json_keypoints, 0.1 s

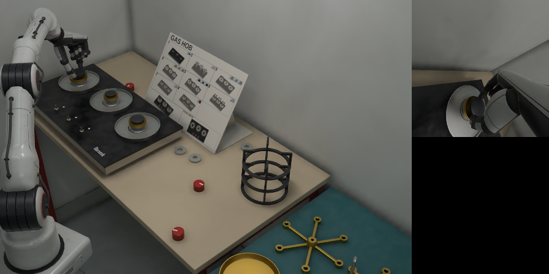R 747 402 115, 6 -23 -97, 94 34 -2, 32, tips 21 30 177, 21 104 178, 9 64 89, -15 61 80, -31 59 72. Base. Camera -591 -940 1187, 69 39 -61, 49 -87 0
{"arm": {"points": [739.7, 429.2, 232.1, 722.4, 392.9, 116.0, 771.6, 410.9, 114.9], "thumb": [21.2, 30.3, 176.7], "index": [21.1, 104.0, 177.9], "middle": [9.1, 64.0, 88.6], "ring": [-14.8, 60.8, 79.6], "little": [-31.1, 59.2, 72.4]}, "base": [0.0, 0.0, 0.000]}

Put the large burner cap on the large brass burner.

{"arm": {"points": [739.3, 429.2, 227.2, 729.1, 395.6, 111.0, 764.0, 408.4, 110.2], "thumb": [21.1, 35.8, 175.7], "index": [22.0, 98.5, 176.9], "middle": [9.1, 63.3, 89.0], "ring": [-15.1, 61.3, 79.1], "little": [-30.2, 58.9, 72.9]}, "base": [-0.1, -0.2, 0.000]}
